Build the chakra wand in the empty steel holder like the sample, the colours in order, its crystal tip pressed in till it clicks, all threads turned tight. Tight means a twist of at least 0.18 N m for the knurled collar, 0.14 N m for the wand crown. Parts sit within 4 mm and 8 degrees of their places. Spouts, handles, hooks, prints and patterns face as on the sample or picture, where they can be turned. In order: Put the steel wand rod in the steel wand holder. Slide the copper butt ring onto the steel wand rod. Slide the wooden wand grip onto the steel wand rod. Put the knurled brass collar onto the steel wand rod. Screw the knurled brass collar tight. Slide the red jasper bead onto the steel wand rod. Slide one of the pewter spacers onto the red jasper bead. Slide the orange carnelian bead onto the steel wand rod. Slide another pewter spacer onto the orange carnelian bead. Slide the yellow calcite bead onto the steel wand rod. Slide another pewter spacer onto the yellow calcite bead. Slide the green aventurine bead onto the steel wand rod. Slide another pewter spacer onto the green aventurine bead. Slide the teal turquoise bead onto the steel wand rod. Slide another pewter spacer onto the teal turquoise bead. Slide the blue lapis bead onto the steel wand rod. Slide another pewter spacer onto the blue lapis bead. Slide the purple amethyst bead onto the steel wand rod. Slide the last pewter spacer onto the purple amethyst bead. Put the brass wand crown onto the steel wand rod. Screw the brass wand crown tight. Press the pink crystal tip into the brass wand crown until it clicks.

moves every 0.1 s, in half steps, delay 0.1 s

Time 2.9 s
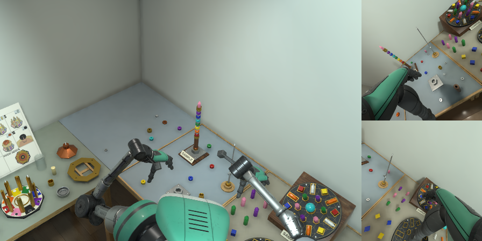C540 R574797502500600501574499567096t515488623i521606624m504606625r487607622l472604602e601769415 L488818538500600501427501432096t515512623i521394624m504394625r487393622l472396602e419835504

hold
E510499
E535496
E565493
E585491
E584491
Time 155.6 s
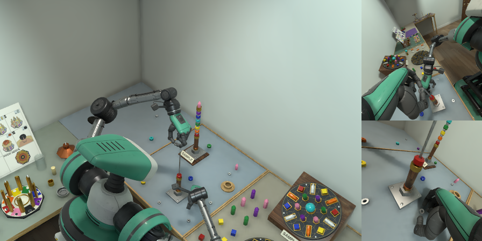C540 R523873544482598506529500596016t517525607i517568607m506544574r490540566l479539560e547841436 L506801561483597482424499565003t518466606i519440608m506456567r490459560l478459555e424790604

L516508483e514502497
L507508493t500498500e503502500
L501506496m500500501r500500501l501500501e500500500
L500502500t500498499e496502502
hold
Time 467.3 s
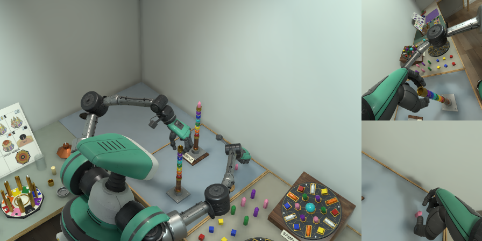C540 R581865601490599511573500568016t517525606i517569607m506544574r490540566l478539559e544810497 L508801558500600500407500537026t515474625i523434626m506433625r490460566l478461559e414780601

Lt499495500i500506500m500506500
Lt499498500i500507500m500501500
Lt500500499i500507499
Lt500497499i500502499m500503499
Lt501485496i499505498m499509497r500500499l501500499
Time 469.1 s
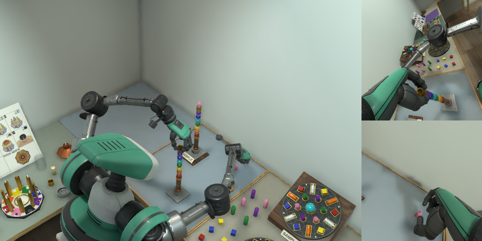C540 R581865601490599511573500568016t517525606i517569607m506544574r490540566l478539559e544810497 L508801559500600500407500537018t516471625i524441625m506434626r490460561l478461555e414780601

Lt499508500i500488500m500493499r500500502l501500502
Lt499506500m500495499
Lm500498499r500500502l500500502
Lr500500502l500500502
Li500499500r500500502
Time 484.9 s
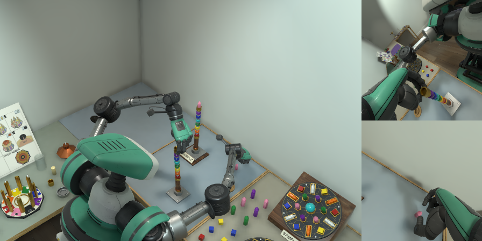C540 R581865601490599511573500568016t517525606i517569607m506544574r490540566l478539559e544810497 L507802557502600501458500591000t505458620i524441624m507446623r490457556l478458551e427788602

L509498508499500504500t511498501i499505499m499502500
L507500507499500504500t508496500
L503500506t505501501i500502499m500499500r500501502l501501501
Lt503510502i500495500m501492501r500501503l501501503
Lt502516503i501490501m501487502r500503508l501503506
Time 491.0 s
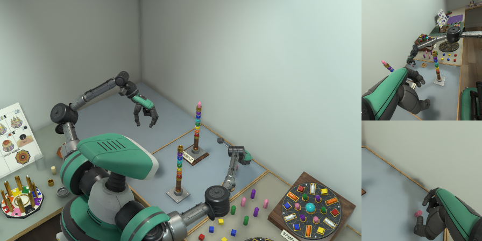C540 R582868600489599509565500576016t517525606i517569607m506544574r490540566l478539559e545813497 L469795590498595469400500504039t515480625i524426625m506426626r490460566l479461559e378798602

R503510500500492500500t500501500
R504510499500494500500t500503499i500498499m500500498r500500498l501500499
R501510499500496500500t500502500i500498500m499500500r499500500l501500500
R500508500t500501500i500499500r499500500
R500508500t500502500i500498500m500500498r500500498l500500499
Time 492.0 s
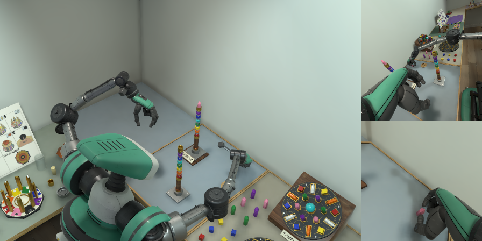C540 R583873600489599509561500579011t517528606i517566608m506543574r490540565l478539559e544817497 L469795590498595469400500504039t515480625i524426625m506426626r490460566l479461559e378798602

R500508500
hold
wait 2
Rt500502500i500497500
Rt501504500i501495500
hold
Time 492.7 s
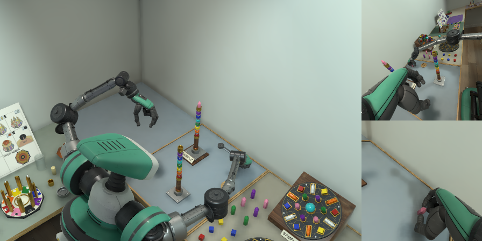C540 R583874601489599509561500579009t517529606i518564608m506543574r490540566l478539560e544817498 L469795590498595469400500504039t515480625i524426625m506426626r490460566l479461559e378798602

Rt501503500i501495500
Rt500502500i500495500
Rt500502500i500495500
Rt500499499i500499499
Rt500501499i500498498m500500497r500501498l501500498
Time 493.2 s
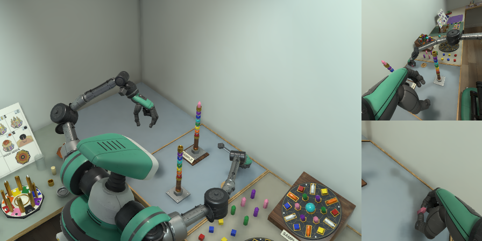C540 R583874601489599509561500579003t518533607i518559609m506543574r490540566l478539560e544817498 L469795590499595469400500504039t515480625i524426625m506426626r490460566l479461559e378798602

Rr500500497
Rt500504499i500497499m500500497l501500497
Rt500503499m500500497r500500497
Rm500500497r500500497l500500498
Ri501496498m500500497l500500498
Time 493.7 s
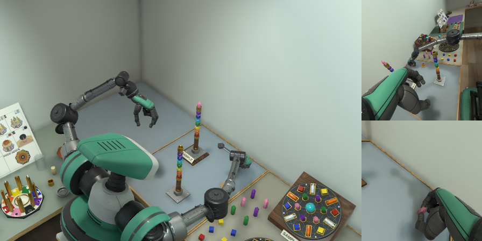C540 R583874601489599509561500579003t517533606i518559608m506543570r490540563l479539557e544817498 L469795590498595469400500504039t515480625i524426625m506426626r490460566l479461559e378798602

Rm500500497r500501498l500501498
hold
hold
hold
R500496500500498500500m500501500r500501499l500500499
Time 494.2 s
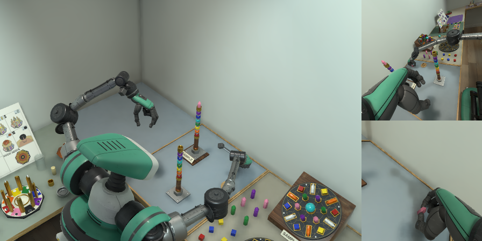C540 R583874600489599509561500579003t518533606i519559608m506543566r490541560l479540554e544817498 L469795590498595469400500504039t515480625i524426625m506426626r490460566l479461559e378798602

R499492499
R494480494500498500500
R489464489500496500500
R474442480500490500500
R460428469500486500500e526454447
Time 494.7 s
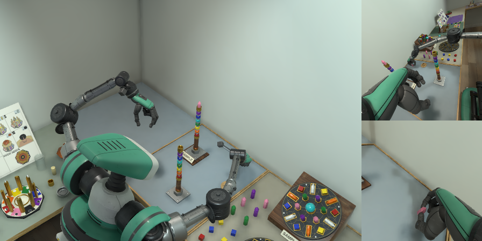C540 R580867598489599508558500581003t518534606i519559608m506544566r490542559l478540554e547814493 L469795590498595469400500504039t515480625i524426625m506426626r490460566l479461559e378798602

R450420462500484500500e526450439
R444420457500480500500e523456439
R442422457501478501500e519466440
R442420457501476501500e514468443
R440420455500474500500e509472450
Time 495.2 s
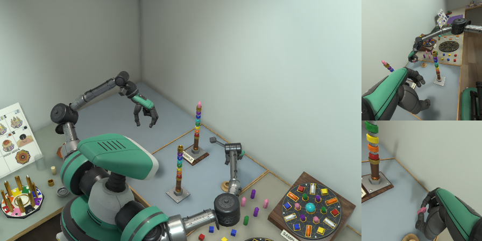C540 R566847588488599508543498590003t518534606i519559608m506544566r490542559l478540554e552803478 L469795590499595469400500504039t515480625i524426625m506426626r490460566l479461559e378798602

R439422454500474500500e507474456
R440420455501472501500e504474459
R443420458500472503500
R444418457499472501500
R443418458500472500500
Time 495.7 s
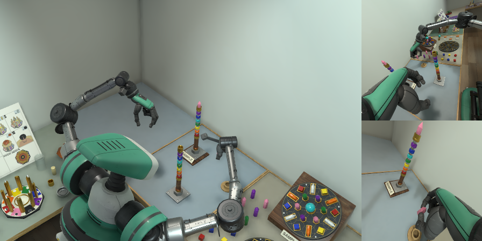C540 R551827576487599505521498598003t518534606i519559608m506544566r490542559l478540554e553796467 L469795590498595469400500504039t515480625i524426625m506426626r490460566l479461559e378798602

R443416461501472501500
R442418460500472503500
R439420460500474503500e493474487
R435424461500474500500e491472489
R428430463500476500500e491474492
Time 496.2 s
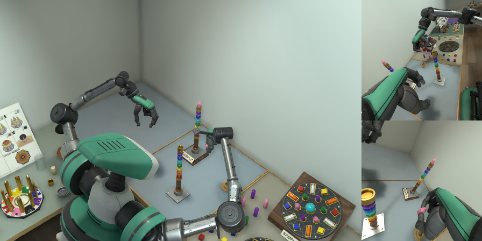C540 R536806566487599503497497600003t518534606i519559608m506544566r490542559l478540554e552791462 L469795590498595469400500504039t515480625i524426625m506426626r490460566l479461559e378798602

R420438464501478501500
R413446466501480501500
R412462467499484501500
R425478477499488501500
R443494489499492501500e494488503
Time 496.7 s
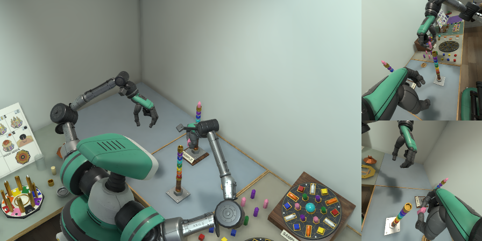C540 R514794557486599501481496598003t518534606i519559608m506544566r490542559l478540554e550786462 L469795590498595469400500504039t515480625i524426625m506426626r490460566l479461559e378798602

R465506499e497494503
R480512503500498500500e499498504
R490510504501498501500
R497506503
hold
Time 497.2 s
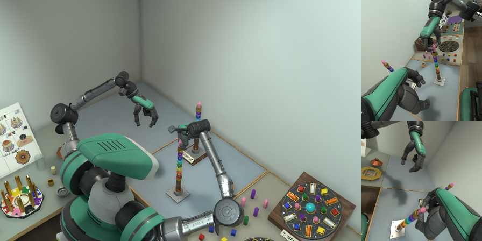C540 R509797558485599501479496598003t518534606i519559608m506544566r490542559l478540554e550786463 L469795590498595469400500504039t515480625i524426625m506426626r490460566l479461559e378798602

R500500500
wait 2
R501500501t501505498i501493497
R501502504t502511495i502488494
R501504504t502514493i503485491m500500499r499501499l500501499
R500506503t502515492m500500498r499501498l500501498
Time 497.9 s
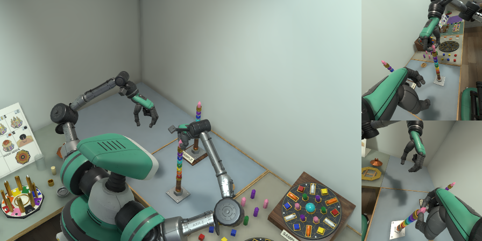C540 R509797559485599501479496598003t518533606i518558608m506544566r490542559l478541553e550786463 L469795590498595469400500504039t515480625i524426625m506426626r490460566l479461559e378798602

R500506500i504484490m500500497r500501498
R499508499r500501498
R499506499t501516491i503484490m500501498
R500498500
hold
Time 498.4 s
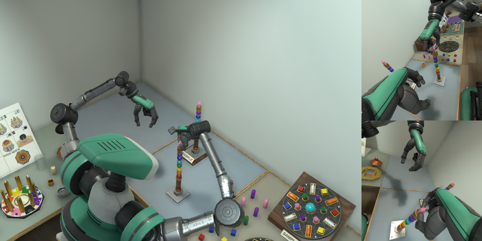C540 R509798559485599501479496598003t518534606i519558608m506545563r490543557l478541552e550786463 L469795590499595469400500504039t515480625i524426625m506426626r490460566l479461559e378798602

R500498500
hold
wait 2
R500504500
R500506500t503517491i502483489r500500499l500501499
R500508500i502482488
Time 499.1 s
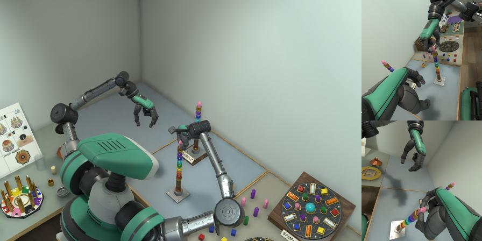C540 R509798559485599501479496598003t518534606i520558608m506545563r490543556l478541551e550787463 L469795590499595469400500504039t515480625i524426625m506426626r490460566l479461559e378798602

R499510499
R500512500
R500514500
R500516500
R500518500
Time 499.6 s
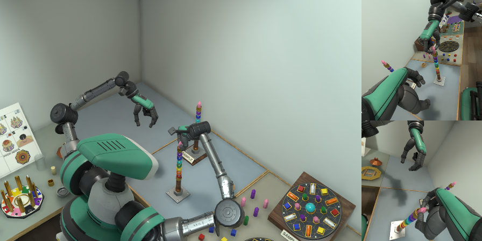C540 R509799559485599502479495598003t519534606i519558608m506545563r490543556l478542551e551787463 L469795590499595469400500504039t515480625i524426625m506426626r490460566l479461559e378798602

hold
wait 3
R500510500t501516492i503483490
R500508500t501515492i503484490
R500506500t501514493i503485491
R499502499
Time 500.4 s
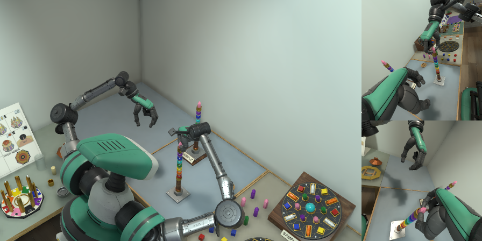C540 R509800559485599502479495598003t518533606i518558608m506545563r490543556l478542551e551788463 L469795590499595469400500504039t515480625i524426625m506426626r490460566l479461559e378798602

R499500499i503486492
R500498500t501513494
hold
hold
R499498499
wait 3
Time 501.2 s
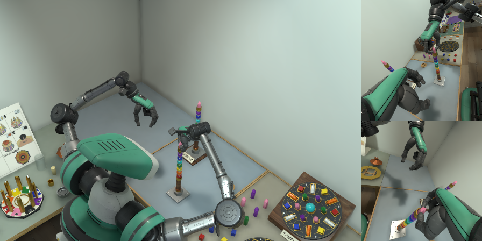C540 R509800559485599501479496598005t518532607i518559609m506545563r490543556l478542551e551787463 L469795590499595469400500504039t515480625i524426625m506426626r490460566l479461559e378798602

Rt500507497i501493496
Rt500500499i500499500
Rt500499500i500501500
Rt500498500i500502500
R500500500t500497500i500502499
Rt500496501i500503500
Rt500493500i499508499m500499504r500498504l501498503
Rt499496500m500498507l500499503
Rm500498508r500498507l500499503
Rm500499507l501498506
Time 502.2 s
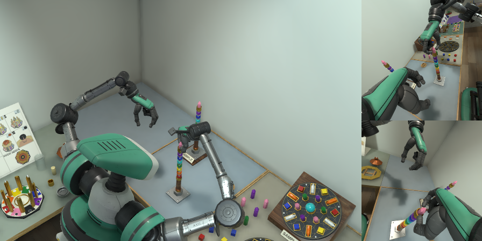C540 R509800559485599501479496598015t518526607i517566608m506544566r490541559l478541553e551787463 L469795590498595469400500504039t515480625i524426625m506426626r490460566l479461559e378798602

Rm500500505
Rr500500502
Rr500500502l500500502
Rr500500502
R503496500t499495500i499505500
R506492500t499494500i499507500
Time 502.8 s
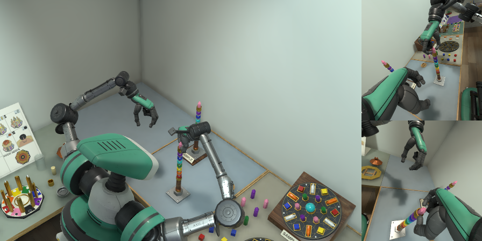C540 R509800559485599501479496598015t517526607i517568608m506543574r490541565l479539559e551787463 L469795590499595469400500504039t515480625i524426625m506426626r490460566l479461559e378798602

R514486500500502500500
R524482498499504501500
R538482490497504503500
R551486474499506504500
R556492454497508506500e507512453
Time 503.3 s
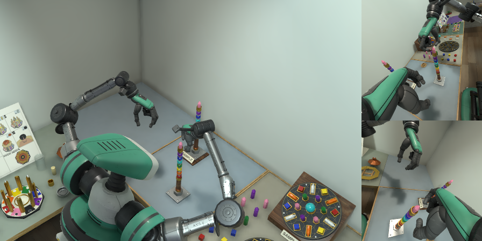C540 R514797558484599500481497598024t516520607i516575608m506543574r490541565l479539559e551787462 L469795590499595469400500504039t515480625i524426625m506426626r490460566l479461559e378798602

R556494437497512509500e505514435
R550494423496514510500
R542496415496514510500
R539500412496514510500
R536508412496514510500
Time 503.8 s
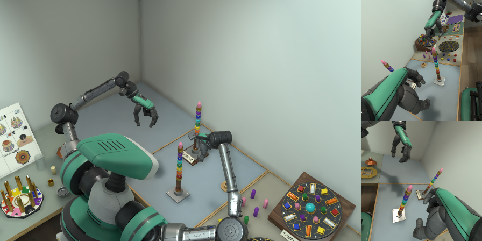C540 R528795539476597501493498600024t516520607i516575608m506543574r490541565l479539559e552794442 L469795590499595469400500504039t515480625i524426625m506426626r490460566l479461559e378798602

R533514418496512507500
R528516426497508506500
R523514439497506506500
R518512453
R512510467497502503500
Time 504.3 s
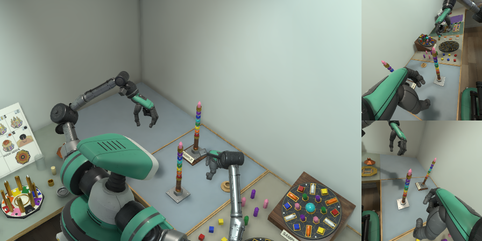C540 R536799520470595501502499600024t516520607i516575608m506543574r490541565l479539559e548802426 L469795590499595469400500504039t515480625i524426625m506426626r490460566l479461559e378798602

R507506482499502501500
R503502491
hold
hold
hold
